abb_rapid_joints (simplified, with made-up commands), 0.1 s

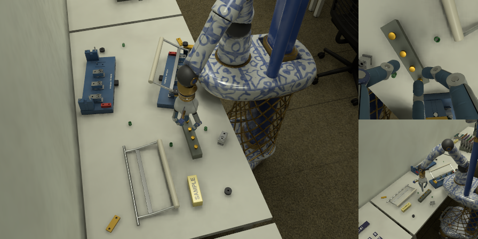R joints -68 30 -29 119 22 37 81, 351 274 120, 1 0 -100, 55 -83 1, 32, tips 0 -41 146, 13 8 147, -14 8 147. Torso joints 573. Base. Camera 575 1054 1158, -15 -60 -78, -97 25 0
MoveAbsJ [-67.8,29.8,-28.7,118.6,22.5,36.5,80.5], v10, fine, tool0;
g_MoveTo 32.3;
Set_thumb [0.0,-41.4,146.3];
Set_index [13.3,7.7,146.8];
Set_middle [-13.6,8.0,146.8];
Set_torso [572.8];
Set_base [0.0,0.0,0.0];

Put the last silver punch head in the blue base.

MoveAbsJ [-73.0,27.9,-26.2,123.2,21.8,33.1,81.5], v300, fine, tool0;
Set_index [13.1,7.5,146.7];
Set_middle [-13.3,8.1,146.9];
Set_base [0.1,0.1,0.0];
